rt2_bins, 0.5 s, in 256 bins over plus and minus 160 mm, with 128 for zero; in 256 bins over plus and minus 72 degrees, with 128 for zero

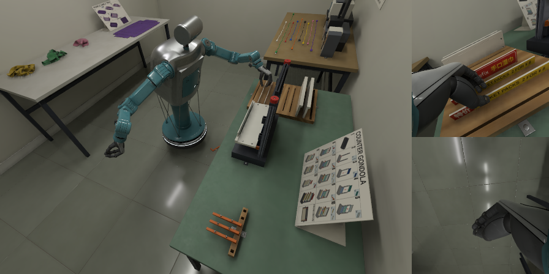R 191 -796 789, -58 -74 -34, 28 21 -94, 0, tips 15 42 124, 24 50 125, 6 50 125. L 669 274 790, 17 -31 -93, -98 -17 -12, 18, tips 15 -31 124, 24 -63 126, 6 -63 125. Base. Camera 1044 -985 1600, -41 53 -74, 82 56 -5

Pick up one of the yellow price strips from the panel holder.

0 128 128 128 128 128 128 255 128 128 128 128 128 128 128 128 128 128 128 111 127 128 127 207 128 128 128 128 128 128 128 128 128 128 128 128
